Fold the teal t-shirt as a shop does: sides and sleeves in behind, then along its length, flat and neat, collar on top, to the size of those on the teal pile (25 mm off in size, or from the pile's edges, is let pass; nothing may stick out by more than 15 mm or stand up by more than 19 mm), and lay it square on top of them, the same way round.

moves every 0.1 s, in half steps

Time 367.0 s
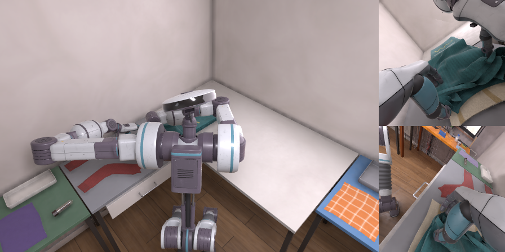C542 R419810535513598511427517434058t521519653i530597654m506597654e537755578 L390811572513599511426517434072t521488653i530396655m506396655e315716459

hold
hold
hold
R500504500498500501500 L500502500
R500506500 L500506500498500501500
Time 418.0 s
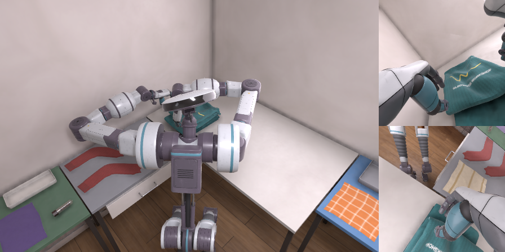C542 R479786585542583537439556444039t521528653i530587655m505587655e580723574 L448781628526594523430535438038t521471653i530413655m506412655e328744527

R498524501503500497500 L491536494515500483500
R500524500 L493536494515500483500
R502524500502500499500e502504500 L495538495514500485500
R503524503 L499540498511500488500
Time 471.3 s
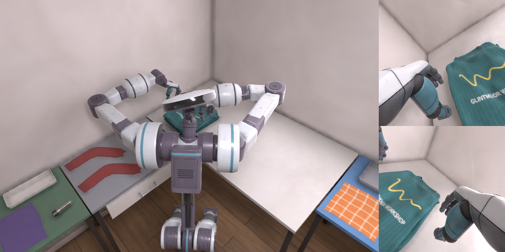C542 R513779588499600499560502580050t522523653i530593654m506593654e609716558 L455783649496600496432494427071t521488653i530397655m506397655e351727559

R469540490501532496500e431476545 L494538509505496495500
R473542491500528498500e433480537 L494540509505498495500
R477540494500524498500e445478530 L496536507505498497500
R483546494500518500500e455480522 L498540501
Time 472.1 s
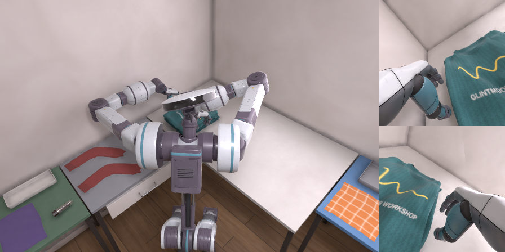C542 R505799586500600500581500558050t522523653i530593654m506593654e588707569 L454800651499600500434499425071t521488653i530397655m506397655e350734558

R498530500 L500522500
R500524500 L502514500
R500518500 L502510500
hold
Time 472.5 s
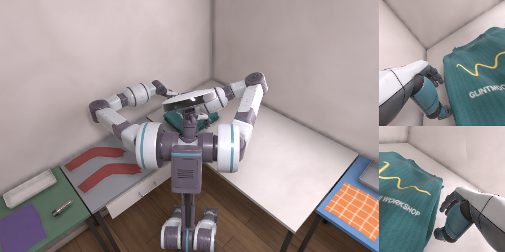C542 R504804586500600500582500557050t522523653i530593654m506593654e587710570 L454803651499600500434500425071t521488653i530397655m506397655e350736558

R498502500
hold
hold
R500500502 L502502499
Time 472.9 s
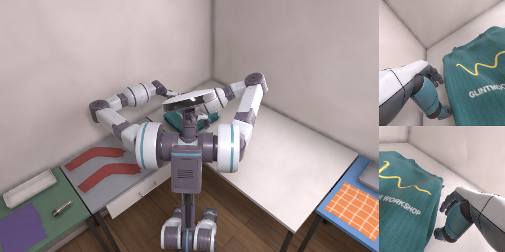C542 R504805585500600500582500558050t522523653i530593654m506593654e586710571 L454804651499600500434500425071t521488653i530397655m506397655e350736558

R499500504 L503502497
R495500505 L506500493
R492500506 L506498491
R492500508 L508500492
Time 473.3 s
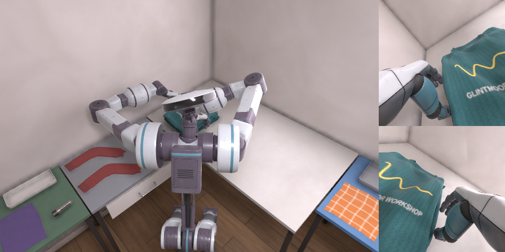C542 R503805587500600500582500557050t522523653i530593654m506593654e586710571 L455804650499600500434500425071t521488653i530397655m506397655e350736558

R494500509 L508500492
R494500509 L509500490
R494500507 L509500490
R495500505 L506500493
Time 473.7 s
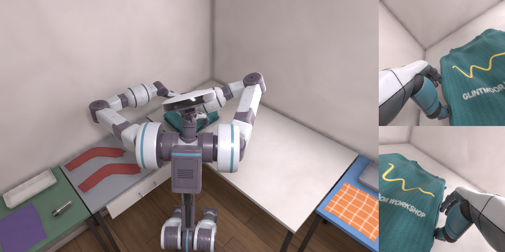C542 R502805588500600500582500558050t522523653i530593654m506593654e584710571 L457804648499600500434500425071t521488653i530397655m506397655e350736558

R495500505 L505500497
L502500499
hold
hold
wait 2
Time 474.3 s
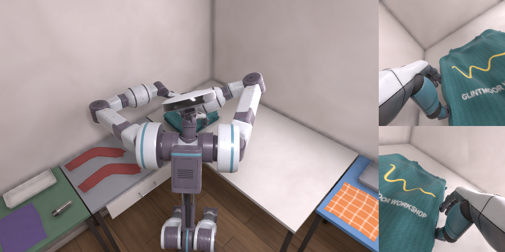C542 R501805589500600500582500558050t522523653i530593654m506593654e584710572 L457804648499600500434500425070t521488653i530397655m506397655e350736558

R503500497 L497500503
R508500492 L492500508
R511498488 L489498512
R512498486e507492496 L486496515e497492497
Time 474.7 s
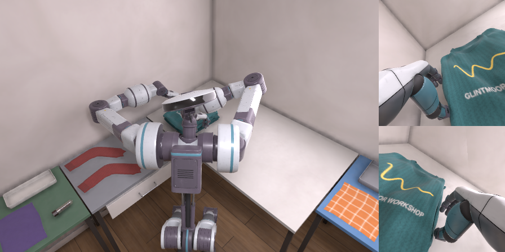C542 R503804587500600500582500558050t522523653i530593654m506593654e585710571 L456803649500600500434500425071t521488653i530397655m506397655e350736558

R511498488 L488496514
R508498492 L491498510
L495502505
R500500498
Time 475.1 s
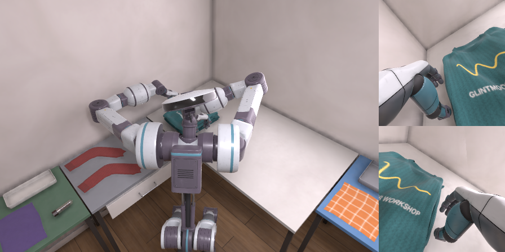C542 R504804586500600500582500558050t522523653i530593654m506593654e586709570 L454803651499600500434500425071t521488653i530397655m506397655e350735558

hold
R500500500
Lt500497500i500502500m500502500
Lt500494500i500505500m500505500
R498500501 L500504500m500505500
R497502503 L500506500t500496500i500505500m500505500
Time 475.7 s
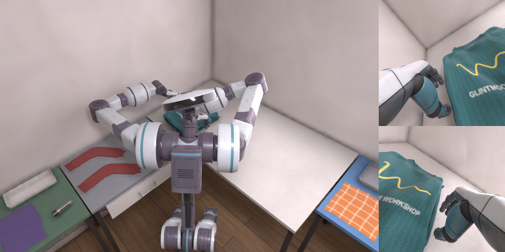C542 R504804586500600500582500558050t522523653i530593654m506593654e586709570 L454803651499600500434500425062t521483653i530401655m506401655e350735558

R497504503 L502510499500498500500t500496500i500505500m500505500
R495504505 L502510499
R494502507 L503510497500498500500t500496500i500503500
R494500507 L503506495t499500500i500501500
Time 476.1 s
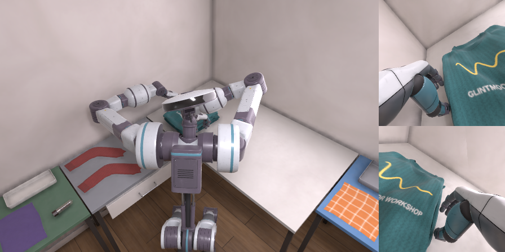C542 R503805587500600500582500558050t522523653i530593654m506593654e585710571 L454805651499600500435500424053t521479653i529406655m506406655e350736558

R492500508 L506504493t500499500i500502500
R492500508 L508502492i501500500
R492500508 L511502490i500499500
R494500509 L511502488i500499500
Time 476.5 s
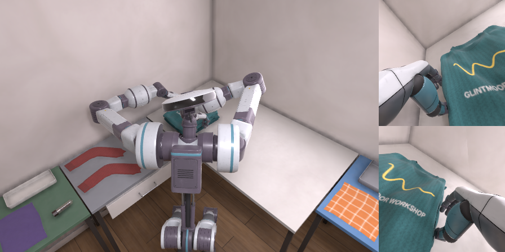C542 R502805588500600500582500558050t522523653i530593654m506593654e584710572 L456806649499600500435500424052t521478653i530407655m506406655e350737558

R492500508 L511500488
R492500508 L509500488
R494500507 L509500490
R494500507 L506500493
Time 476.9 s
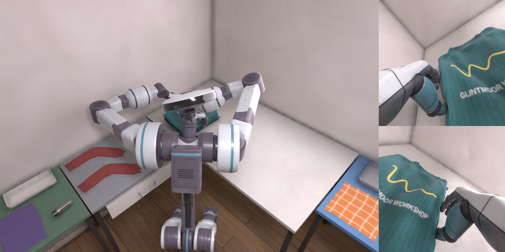C542 R500805590500600500582500558050t521523653i530593654m506593654e583710572 L458806647499600500435500424052t521478653i530406655m506406655e350737558

R495498505 L505498495
R497498503 L505500495
R497500503
L502500499
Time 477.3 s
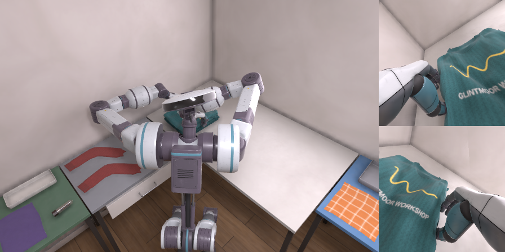C542 R499805591500600500582500558050t521523653i530593654m506593654e582710572 L459806646499600500435500424052t521478653i530406655m506406655e350737558

hold
hold
hold
R503500497 L498500501
R505500495 L495500505
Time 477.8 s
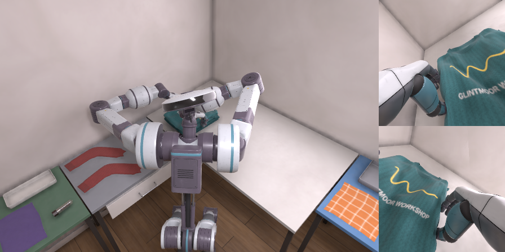C542 R499805591500600500582500558050t521523653i530593654m506593654e582711572 L459806646499600500435500424052t521478653i530406655m506406655e350737558

R508500492 L492500508
R511500488e509490496 L491500512
R514498487e509492496 L488496514e498492500
R514498485e512496495 L486494515500502500500
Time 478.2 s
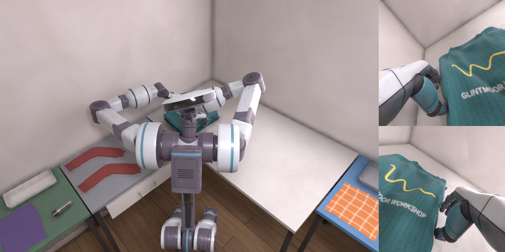C542 R502805589500600500582500558050t521523653i530593654m506593654e584710572 L457806648500600500435500424052t521478653i530406655m506406655e350737558

R512498484 L486490515
R512498486 L489492512
R508498492 L491490510
R506500493 L492492506
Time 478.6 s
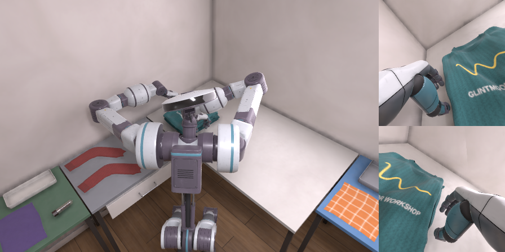C542 R504804586500600500582500558050t521523653i530593654m506593654e586709571 L454804651499600500435500424052t521478653i530406655m506406655e350735558

hold
L500498502
hold
hold
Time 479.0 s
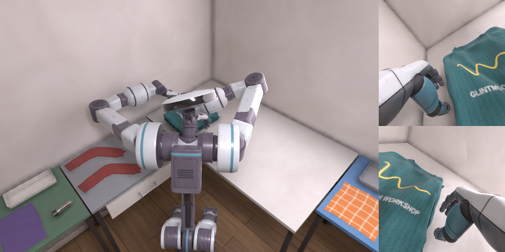C542 R504804585500600500582500558050t521523653i530593654m506593654e586709570 L454803651499600500435500424052t521478653i530406655m506406655e350735558

R503500503 L500496500
R505500503 L500492500
R509498506 L500486500
R513498507 L500480500
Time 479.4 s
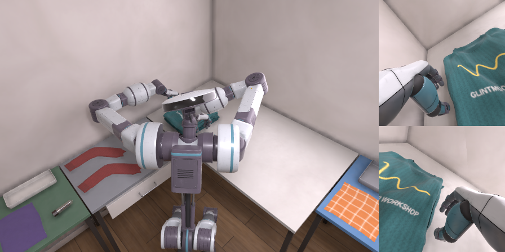C542 R505804586500600500582500558050t521523653i530593654m506593654e588709570 L454802651499600500435500424052t521478653i530406655m506406655e350735558

R516500510 L500474500
R519500513 L500472500500502500500
R523498516 L500468498
R525498516 L500464498e498480500
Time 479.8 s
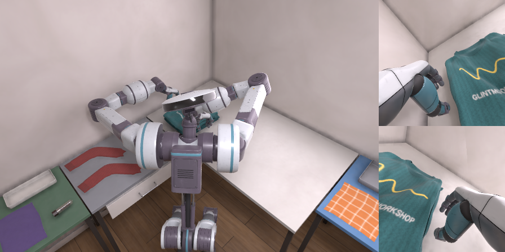C542 R509804589500600500582500558050t521523653i530593654m506593654e592709568 L454796651500600500434500425052t521478653i530406655m506406655e350733558

R525500516 L500460498498500500500
R524500518 L501460496498500501500
R524500518e519492488 L503462495497502503500
R524500518e517490488 L506462493495504503500
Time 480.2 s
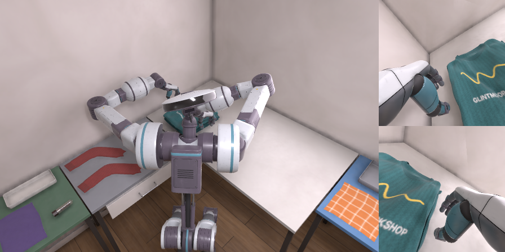C542 R514804593500600500582500557050t521523653i530593654m506593654e596708565 L454788650499600499434498425052t521478653i530406655m506406655e350729558

R522500520 L508460492495504503500
R524502520 L507466489495502505500
R525498525 L508460492495502505500
R525500523 L507462489492504506500
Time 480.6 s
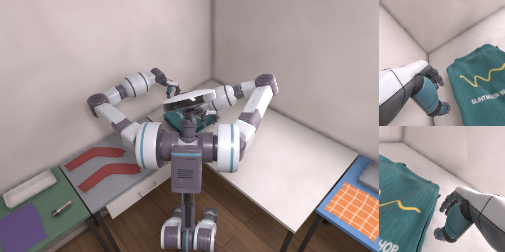C542 R519804597500600500582500558050t521523653i530593654m506593654e600708563 L456779648496600496432494427052t521478653i530406655m506406655e351725560

R525500523 L507464489494504507500
R525502523 L506462491495504505500
R523502522 L506462491495504505500e512472509
R519502521 L508462492495504505500e512474509
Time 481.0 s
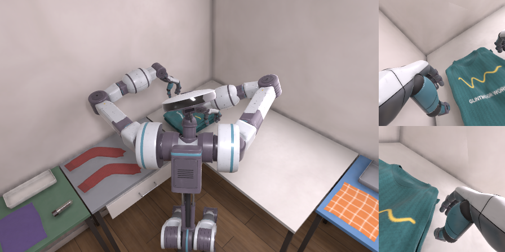C542 R524804602500600500582500558050t521523653i530593654m506593654e604708561 L457772646492599492430488429052t521478653i530406655m506406655e354721561

R516500520 L509462490495502505500e512480509
R510502519 L507466489495502505500e512484509
R498500524 L506462491495504505500e514476510
R489500526 L508462492494504507500
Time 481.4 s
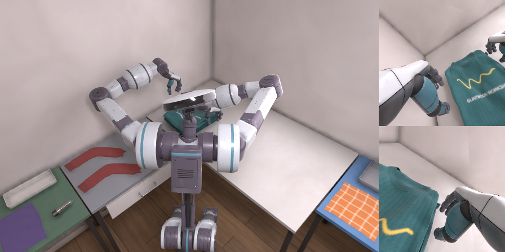C542 R526805606500600500582500557050t521523653i530593654m506593654e605708560 L458764644488599489429483431052t521478653i530406655m506406655e356717563

R486500525 L508464492494504507500
R485500519 L509464490495502505500
R486500515e481496510 L509468490495502505500e507490506
R489498512 L506470491495502505500e516484510
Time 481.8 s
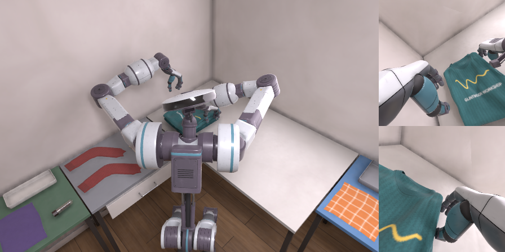C542 R523805611500600500582500558050t521523653i530593654m506593654e601708562 L460756642484598485429478433052t521478653i530406655m506406655e359713565

R492498508 L506476493495502505500e513484507
R494498507 L505478495497502503500e509482504
R497502503 L503488495497502503500
L502492499
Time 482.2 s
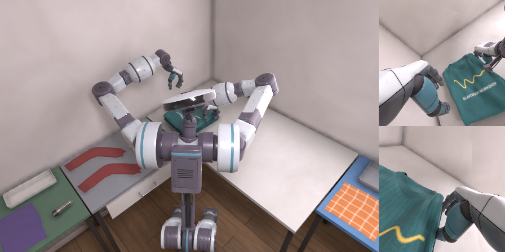C542 R522804612500600500582500557050t521523653i530593654m506593654e600707563 L460752641481597483428475435052t521478653i530406655m506406655e361710566

L502496500
hold
hold
hold
R502500499
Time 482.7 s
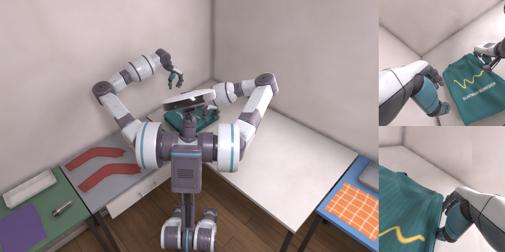C542 R522804612500600500582500558050t521523653i530593654m506593654e600707563 L461751641481597483428474435052t521478653i530406655m506406655e362710567

R505498495
R509498490
R512498484
R515498483
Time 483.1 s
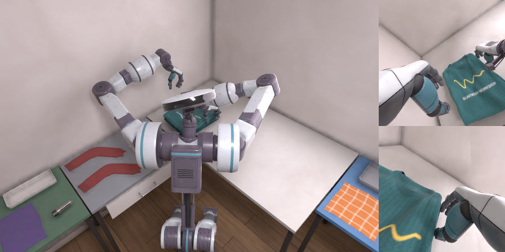C542 R524804610500600500582500558050t521523653i530593654m506593654e602707562 L461751641481597483428474435052t521478653i530406655m506406655e362710567

R516496483
R515496483
R515498483
R511498488
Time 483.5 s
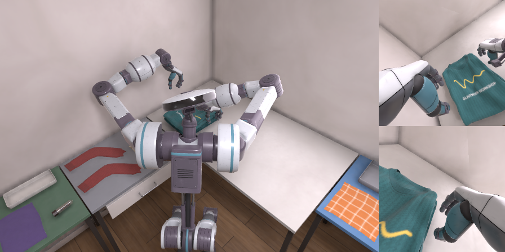C542 R527803606500600500582500557050t521523653i530593654m506593654e605707560 L461751641481597483428474435052t521478653i530406655m506406655e362710567

R508498494
R503500497
hold
hold
hold
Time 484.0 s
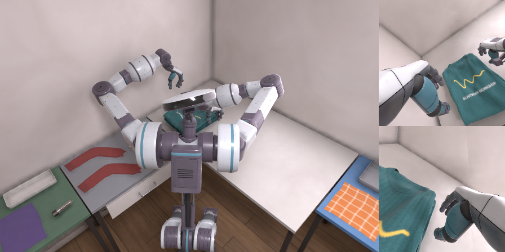C542 R528803606500600500582500558050t521523653i530593654m506593654e606707559 L461751641481597483428474435052t521478653i530406655m506406655e362710567

R500494500t500496500i500503500m500504500 Lt500503500i500497500m500497500
R500490498t500493500i500507500m500507500 Lt500507500i500493500m500493500
R503482497500496500500t500490500i500510500m500510500 Lt500510500i500490500m500490500
R503478497500494500500t500489500i500511500m500510500 Lt500511500i500489500m500489500
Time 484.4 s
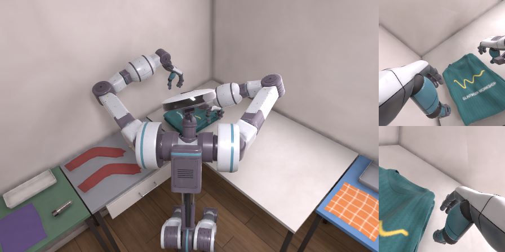C542 R528801605500600500581500559067t521515653i530602654m506602654e607706558 L461751641481597483428474435069t521486653i530397655m506397655e362710567

R505472495500494500500t500489500i500510500m500511500 Lt500511500i500490500m500489500
R505468495498492500500t500489500i500510500m500511500e510476486 Lt500511500i500490500m500490500
R506462493498488500500t500489500i500510500m500511500e517472480 Lt500511500i500490500m500490500
R506460493500484500500t500489500i500511500m500510500e523472475 Lt500511500i500489500m500489500
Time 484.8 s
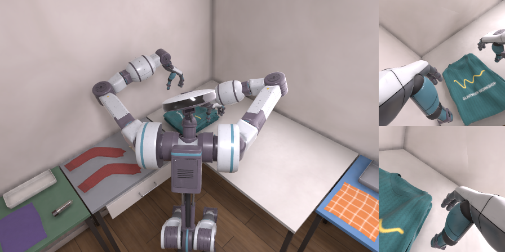C542 R529793604500600499576500565095t521500654i530616655m506616654e610701555 L461752641481597483428474435097t521500653i530384655m506384655e362710567

R510458494500482500500t500489500i500510500m500510500 Lt500511500m500489500
R510460494500480500500t500490499i500510500m500510500 Lt500510499i500490499m500489500
R510462494500478500500t500492498i500508499m500509500 Lt501508499i500492499m500492500
R509462496498474501500m500506500
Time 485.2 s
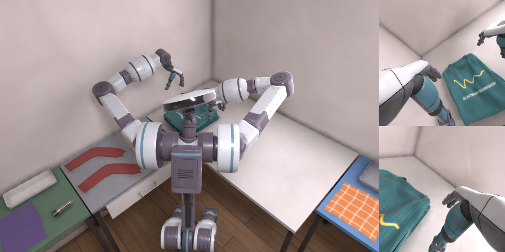C542 R531785603501600500565500576119t521488652i530629654m506629655e616697548 L461751641481597483428474435119t521513652i530371654m506371655e362710567

R511462499498472501500
R511464497498470501500e538484456
R513466497500468502500e539484452
R513464497498466501500
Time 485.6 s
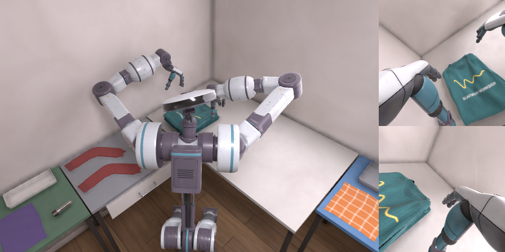C542 R534778602500600499546501589119t521486652i530630654m506630655e624694539 L461751641481597483428474435119t522514652i530371654m506370655e362710567

R513464497498466501500
R513468497498466501500
R513468499498466501500
R513466499498468501500
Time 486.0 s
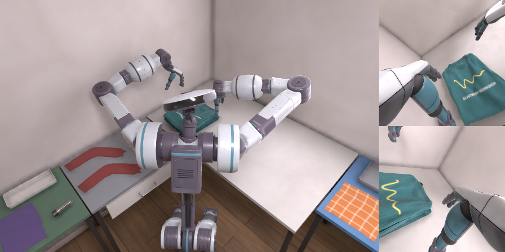C542 R536770602501600497523503597119t521486652i530630654m506630655e632693530 L461751641481597483428474435119t522514652i530371654m506370655e362710567

R513466499498468501500e532500454
R511468499498468501500e527496457
R511468497498468501500
R513468497498468501500
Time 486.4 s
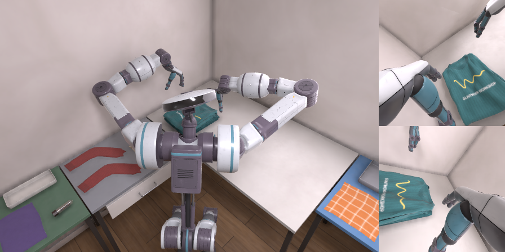C542 R538763601501600495499505600119t521486652i530630654m506630655e638693521 L461751641481597483428474435119t522514652i530371654m506370655e362710567

R515468499498468501500
R513468499498468501500
R511472499498470501500
R511476499498472501500
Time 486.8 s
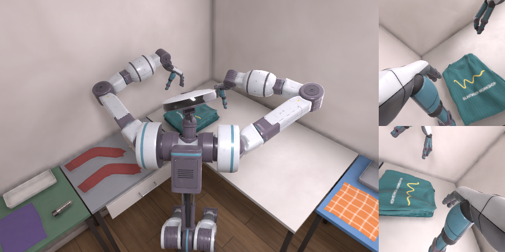C542 R541757601502600494476506597119t521486652i530630654m506630655e642695514 L461751641481597483428474435119t522514652i530371654m506370655e362710567

R508480500498478500500e511518488
R506484500498482500500e510522494
R504490499498486500500
R504492501498490501500
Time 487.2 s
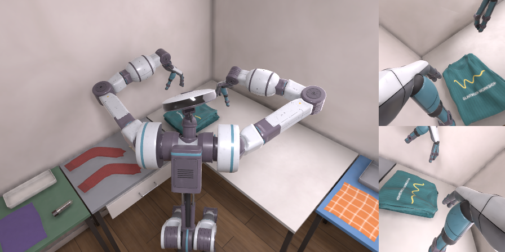C542 R543754601503600494464507593119t521486652i530630654m506630655e644698512 L461751641481597483428474435119t522514652i530371654m506370655e362710567

R502496500
hold
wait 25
Lt501499500i500498499
Lt527487503i501488495m500493499
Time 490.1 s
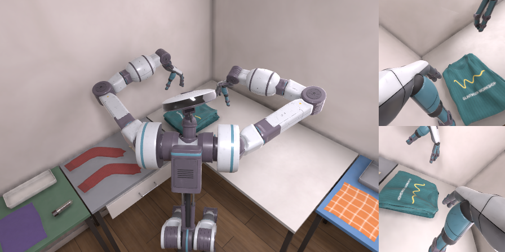C542 R543754601503600493463507593119t521486652i530630654m506630655e644699512 L461751641481597483428474435119t522513652i530372654m506370655e362710567

Lt562448494i503475488m500479496
Lt570413471i506459473m500460487
Lt537393448i506463471m501453476
Lt492410448i505476477m501471481
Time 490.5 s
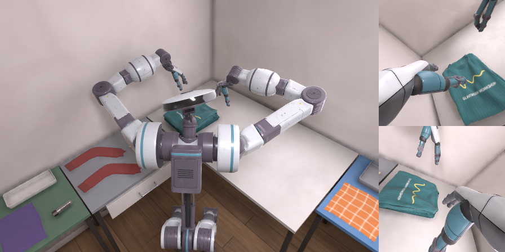C542 R543754601503600493463507593119t521486652i530630654m506630655e644699512 L461751641481597483428474435076t602427625i535334632m506327641e362710567

Li502490489m501487489
Lt479479489i501494493m500493492
Lt487493498i501496495
Lt493496499
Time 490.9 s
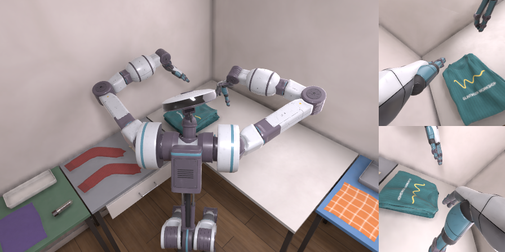C542 R543754601503600493463507593119t521486652i530630654m506630655e644699512 L461751641481597483428474435036t576374594i537325623m506312627e362710567

Li500496495
Li500496495
Lt500499499
hold
Lt501500499
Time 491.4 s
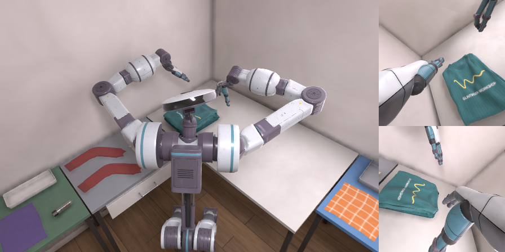C542 R543754601503600493463507593119t521486652i530630654m506630655e644699512 L461751641481597483428474435035t573373592i537324621m506311626e362710567

Lt498499500
Lt499500500
hold
hold
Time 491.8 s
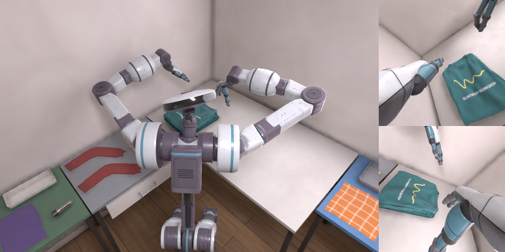C542 R543754601503600493463507593119t521486652i530630654m506630655e644699512 L461751641481597483428474435035t572372592i537324621m506311626e362710567

hold
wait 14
L499504496502500499500
L496510491503500497500
L491516487506500493500
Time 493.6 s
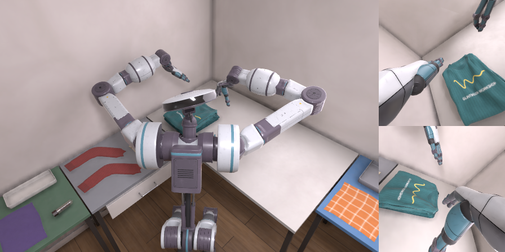C542 R543754601502600493463507593119t521486652i530630654m506630655e644699512 L461752640482597484428476435035t572372592i537323621m506311626e360711566

L489520487509500490500
L486528480509500488500
L485532476512500486500i500498497
L484540473514500485500e446526452
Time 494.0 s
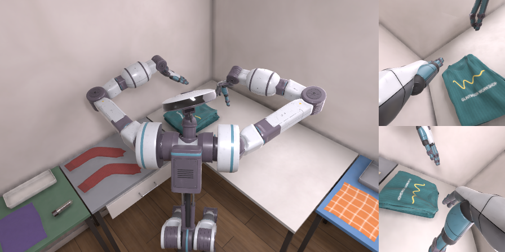C542 R543754601502600493463507593119t521486652i530630654m506630655e644699512 L458758636489599491426486434035t572372592i537323621m506311625e352716559

L484544471515500483500
L484548471515500483500i501498497
L484552473515500483500i501497496
L486552474515500483500
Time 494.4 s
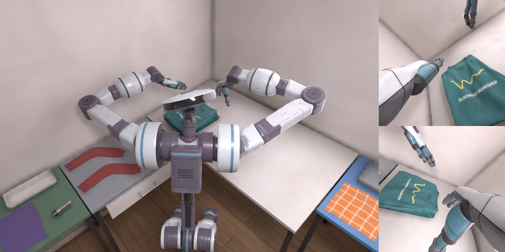C542 R543754601502600493463507593119t521486652i530630654m506630655e644699512 L456767631501600502426502433034t572372592i537325623m506311625e341723548

L488552474512500484500
L490554475512500486500
L490554475512502486500i500498497
L490556475512502486500
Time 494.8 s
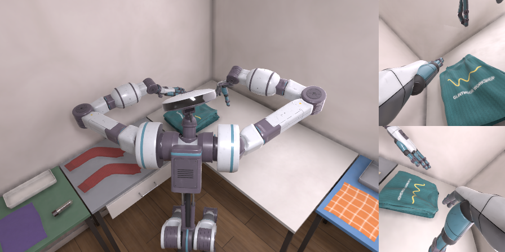C542 R543754601502600493463507593119t521486652i530630654m506630655e644699512 L454778626512599511426516434035t572372592i538324622m506311625e333730538

L489558477512500486500i500497496
L491560477509500488500e479520462
L493560478509500488500e480516464
L495560480509500490500
